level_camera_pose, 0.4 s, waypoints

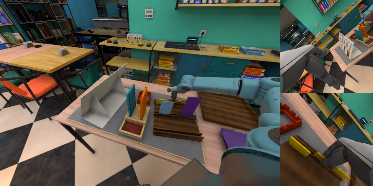R 245 496 481, -1 99 -11, 14 11 98, 3, tips 15 36 125, 21 53 126, 4 54 126. L -575 11 120, 7 99 9, -29 10 -95, 96, tips 15 12 123, 21 -106 124, 4 -106 125. Base. Head -28 42. Camera 1315, 0 67 74, 100 0 0
R561624370499599489514511598003t500500500i500500500m500500500 L356503280507599509471510405096t500500500i500500500m500500500 B500500500 E500500

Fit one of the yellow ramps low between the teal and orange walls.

R561621370499599489514511598000t501512496i499492497m500497498 L356503280507599508471509405096
